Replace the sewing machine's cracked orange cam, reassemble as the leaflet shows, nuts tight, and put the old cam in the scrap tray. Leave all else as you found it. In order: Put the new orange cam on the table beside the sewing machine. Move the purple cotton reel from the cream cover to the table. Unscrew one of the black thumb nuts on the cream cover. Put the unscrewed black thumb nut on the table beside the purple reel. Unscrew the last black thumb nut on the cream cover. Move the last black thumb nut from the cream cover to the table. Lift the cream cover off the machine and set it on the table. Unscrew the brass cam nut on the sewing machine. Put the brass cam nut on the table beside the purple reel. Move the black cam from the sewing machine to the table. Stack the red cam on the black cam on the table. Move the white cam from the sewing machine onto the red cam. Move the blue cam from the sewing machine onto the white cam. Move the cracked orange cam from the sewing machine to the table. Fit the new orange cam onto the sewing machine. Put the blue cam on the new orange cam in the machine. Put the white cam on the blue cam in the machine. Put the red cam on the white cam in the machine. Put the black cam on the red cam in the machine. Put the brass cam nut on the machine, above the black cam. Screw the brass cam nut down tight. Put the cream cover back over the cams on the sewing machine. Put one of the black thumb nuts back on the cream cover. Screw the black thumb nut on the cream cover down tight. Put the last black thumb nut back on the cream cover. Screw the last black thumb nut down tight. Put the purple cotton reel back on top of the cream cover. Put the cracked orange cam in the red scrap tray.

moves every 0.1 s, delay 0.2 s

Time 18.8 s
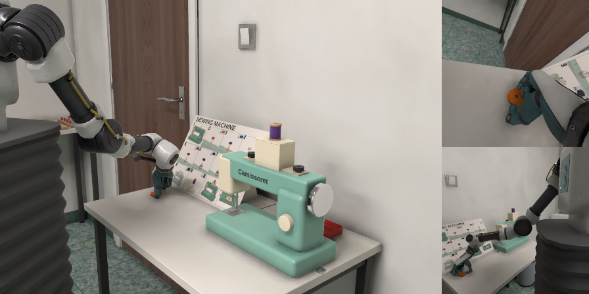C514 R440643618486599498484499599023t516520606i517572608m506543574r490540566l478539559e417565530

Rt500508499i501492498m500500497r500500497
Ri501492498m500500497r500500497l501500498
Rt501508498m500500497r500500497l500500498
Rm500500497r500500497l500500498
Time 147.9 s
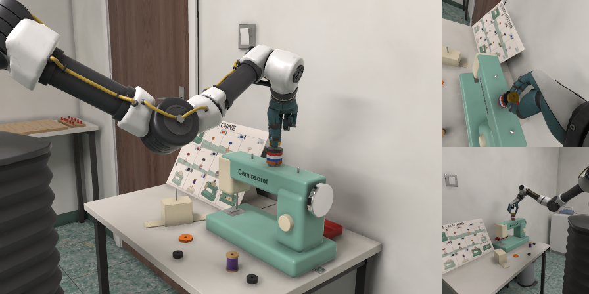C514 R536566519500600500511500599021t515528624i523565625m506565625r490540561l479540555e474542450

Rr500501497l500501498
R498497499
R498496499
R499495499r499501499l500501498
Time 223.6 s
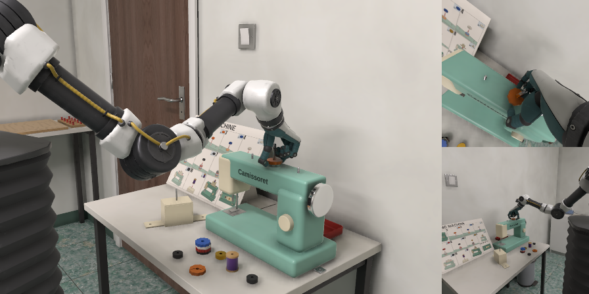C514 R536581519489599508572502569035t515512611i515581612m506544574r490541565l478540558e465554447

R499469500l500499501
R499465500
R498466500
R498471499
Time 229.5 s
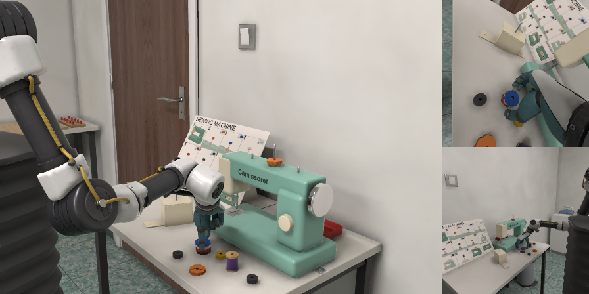C514 R489632509500600500502500600057t515511624i524583626m506583625r490540566l479539560e438575426

hold
Rt500505500i500495500m500495500
hold
Rt500505500i500495500m500495500
Rt500504500i500495500m500495500
Rt500504500i500495500m500495500
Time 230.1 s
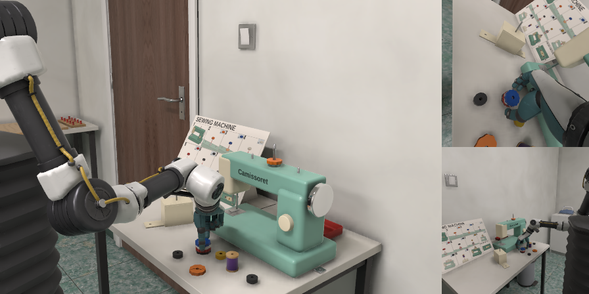C514 R489633509500600500502500600049t515515624i524579626m506579625r490540566l479539560e438575426

Ri500495500m500495500
Rt499504500i500494500m500495500
Rt499504500i500494500m500495500
Rt500504500i500494500m500495500
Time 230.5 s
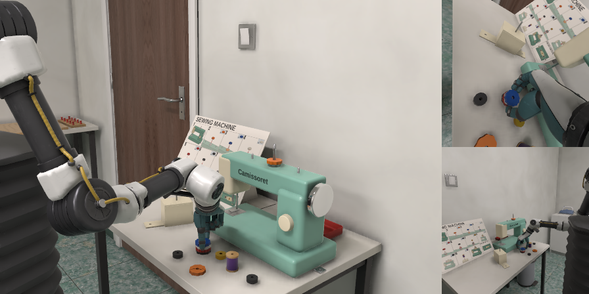C514 R489633509500600500502500600039t516519624i524573626m506573625r490540566l479539560e438575426

Rt500502500i500498500m500499500
Rt501508499i499497499m500498499r500500498l500500499
Rt502514497i499494498m500496498r500500497l500500497
Rt502516497i499493498m500494498l501500497
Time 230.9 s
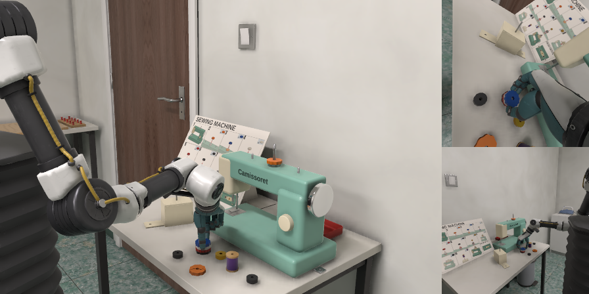C514 R489632509500600500502500600036t515519625i524570626m506570626r490540566l479539560e438575426

Rt501516497i499491498m500493498r500500497
Rt501515497r500500497l501501497
hold
Rr500500497
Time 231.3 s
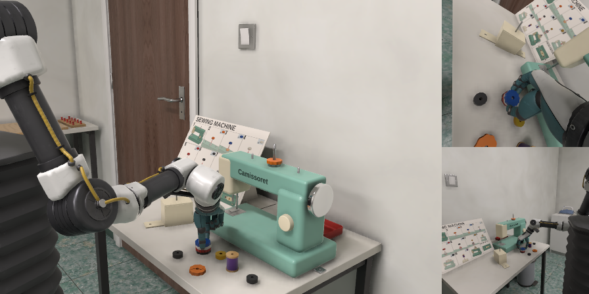C514 R489633509500600500502500600034t515521624i524571626m506570625r490540562l479539556e438575426

R499497501r500501497l500500498
R499492501
R500486500r500501497l500500498
R502478501500501500500
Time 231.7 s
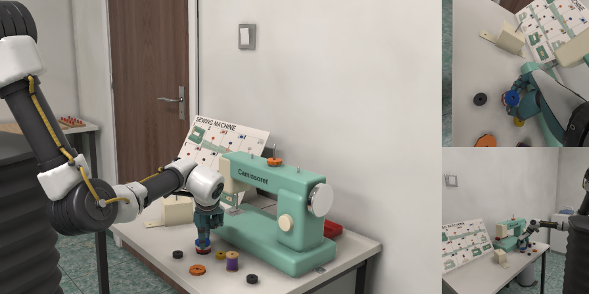C514 R489631509500600500502500600034t515521624i524571625m506570625r490541559l479540553e438575426

R505470502500502500500
R511460503500505500500r500501499l500501499
R516454503500507500500
R518451501500510500500
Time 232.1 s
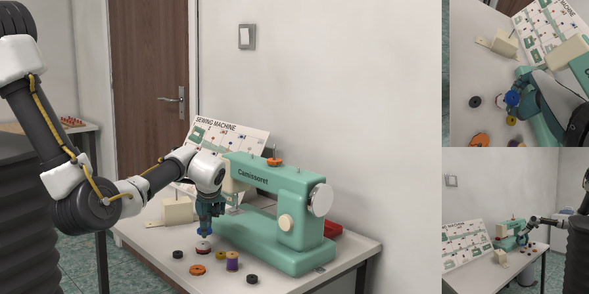C514 R491620510500600500506500600034t515521624i524571625m506570625r490541557l479540552e442573424

R519450499500512500500r499501499l500501499
R520449497500513500500
R520449497500514500500
R521450497500516500500
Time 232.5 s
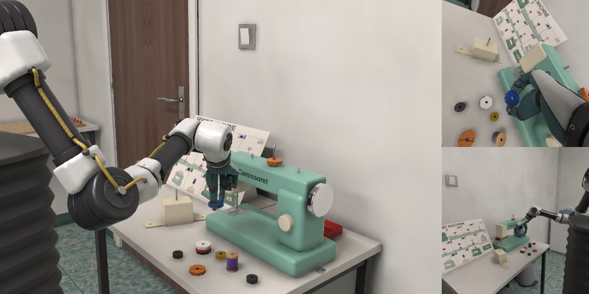C514 R500600510500600500522500598034t515521624i524571625m506570625r490542556l478542551e451568422

R522451498499517500500
R525452499499517500500
R527453501500516500500
R530456504500516500500
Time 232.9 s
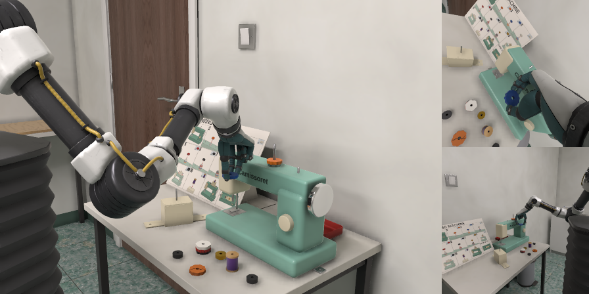C514 R510580509500600500544500590034t515521624i524570625m506570625r490543556l478542551e460561424

R532459508500516500500
R535464513500515500500
R536469517499513499500
R533478518499510499500
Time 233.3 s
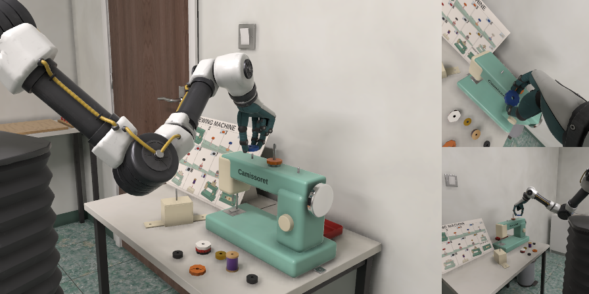C514 R524563512499600500563500577034t515521624i524570625m506570625r490543556l478542551e466555438

R528487518500507499500
R517501511500504499500
R507512504
R500516500
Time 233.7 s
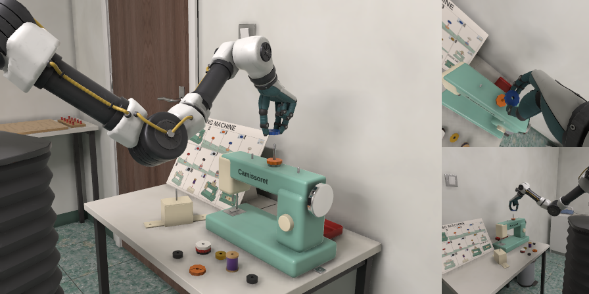C514 R536558519499600500572501570034t515521624i524570625m506570625r490543556l478542551e468549454

R499512500
R498506500
hold
hold
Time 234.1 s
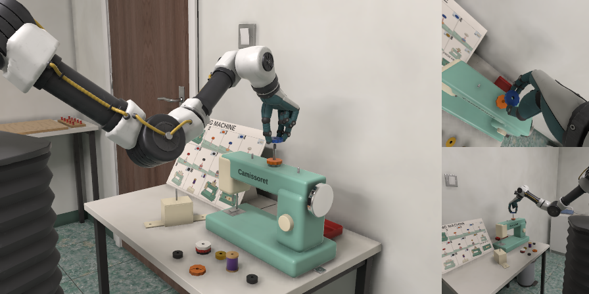C514 R536564519500600500572501570034t515521624i524570625m506570625r490543556l478542551e466551453

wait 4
R498498499
hold
hold
hold
R498500499
R499501499
R499502500
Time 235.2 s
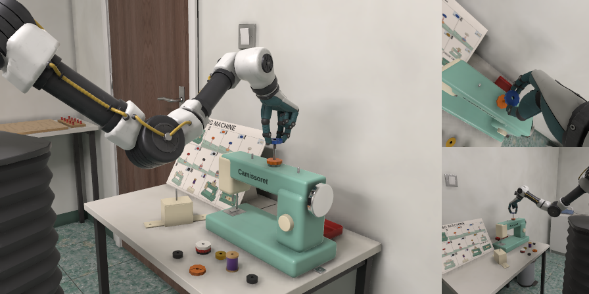C514 R536564519500600500572500570034t515521624i524570625m506570625r490543556l478542551e466551453

R499502500
R498501500
hold
hold
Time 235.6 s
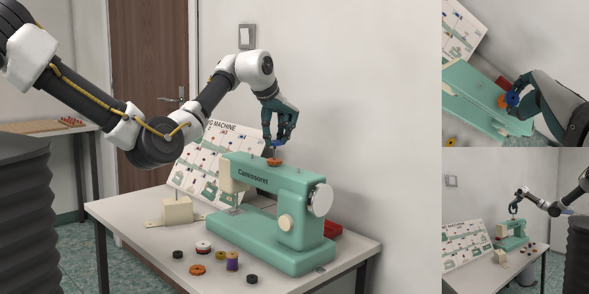C514 R536566519500600500572500570034t515521624i524570625m506570625r490543556l478542551e466551453

R498502499
R498505499
R499506500
R499506500
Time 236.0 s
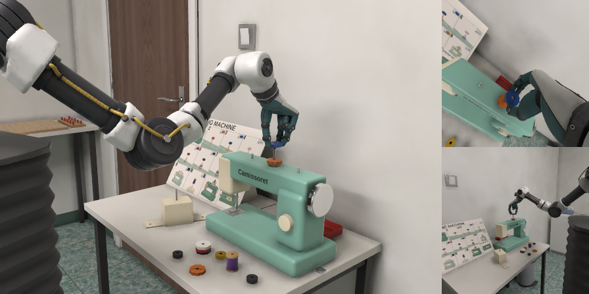C514 R536567519500600500572500570034t515521624i524571625m506570625r490543556l478542551e466552452

hold
hold
R498498500
hold
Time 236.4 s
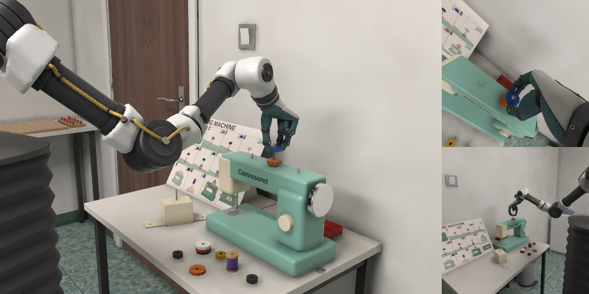C514 R536569519500600500572500570034t515521624i524571625m506570625r490543556l478542551e465553452

hold
R498502499
R498506499
R498510499
R498512499
R498510500
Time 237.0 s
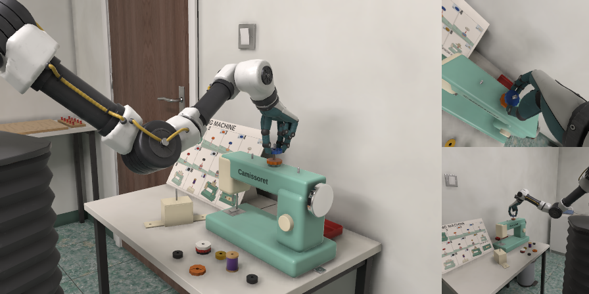C514 R536572519500600500572500570034t515521624i524571626m506570625r490543556l478542551e464554451

R498507500
hold
hold
R499498499
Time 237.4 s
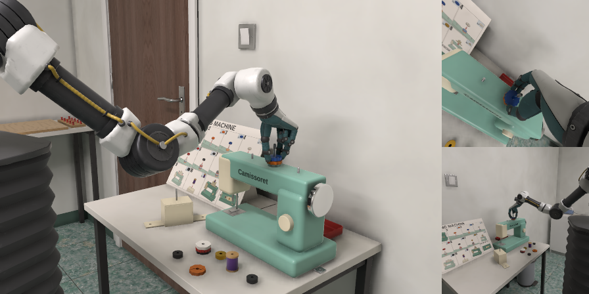C514 R536576519500600500572500570034t515521624i524571626m506570625r490543556l478542551e464555451

hold
hold
Rt501508499i500495499m500496499
Rt499500500i500499500m500499500
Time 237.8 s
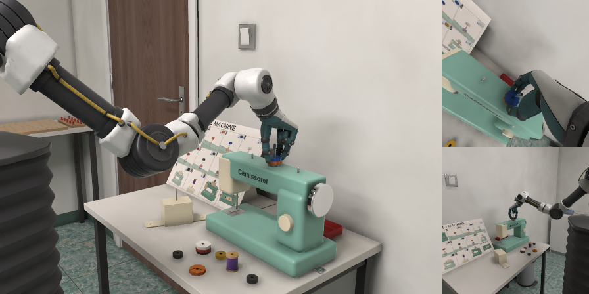C514 R536576519500600500572500570034t515521624i524571626m506570625r490543556l478542551e464555451

Rt500498500i500502500m500502500
Rt500496500i500504500m500504500
Rt500490500i500511500m500512500r500499502l500499501
Rt500490500i500512500m500512500r501497503l501497503
Rt500494500i500508500r500498506l500499504
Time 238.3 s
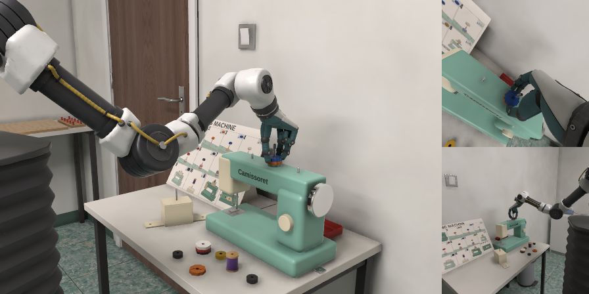C514 R536576519500600500572500570040t515518624i524574626m507573625r490542556l478542551e464555451

Rm500503500r500499504l501499503
Rr500500503l501499506
R498498500r500500502
Rr500500502
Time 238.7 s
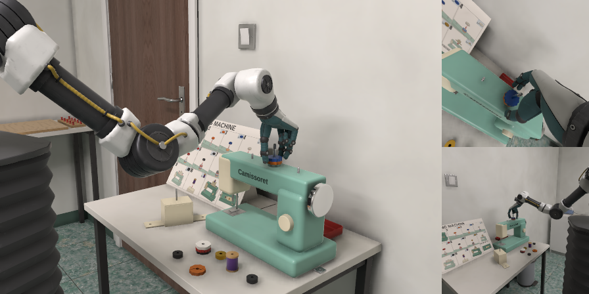C514 R536576519500600500572500570058t515510624i524583626m507584626r490540561l478540555e464555451

Rr500500502
Rr500500502
Rr500500502
R499495500r500500502
R499488500
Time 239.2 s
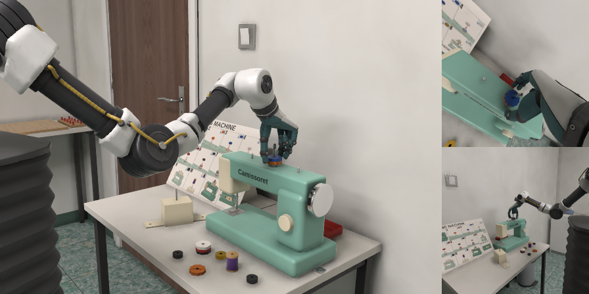C514 R536576519500600500572500570058t515510624i524583626m507584626r490540565l479539559e464555451

R499479499
R498472499
R497470500
R495472500
